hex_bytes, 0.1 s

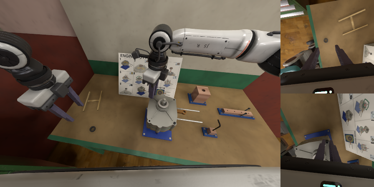R 61 369 296, 0 100 0, 52 0 85, 16. L -277 354 193, 0 100 0, 15 0 99, 62. Base. Camera 550, 0 77 63, 100 0 0

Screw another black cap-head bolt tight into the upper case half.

800800800800800800FFF800800800800800800847800800800
